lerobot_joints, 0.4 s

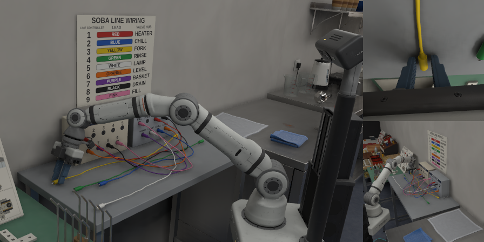R joints 4 50 57 23 61 -66, 811 27 16, 25 32 -91, -80 60 0, 23. Torso joints 370. Base. Camera 436 1271 681, -3 -95 -32, -100 0 9
{"j1.pos": 3.7, "j2.pos": 50.4, "j3.pos": 57.0, "j4.pos": 22.7, "j5.pos": 60.8, "j6.pos": -65.9, "grip.pos": 21, "t1.pos": 369.5, "forward.pos": 0.0, "left.pos": 0.0, "turn_left.pos": 0.0}

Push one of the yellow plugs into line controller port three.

{"j1.pos": 3.7, "j2.pos": 50.5, "j3.pos": 57.0, "j4.pos": 22.7, "j5.pos": 60.7, "j6.pos": -65.9, "grip.pos": 0, "t1.pos": 369.5, "forward.pos": 0.0, "left.pos": -0.1, "turn_left.pos": 0.0}
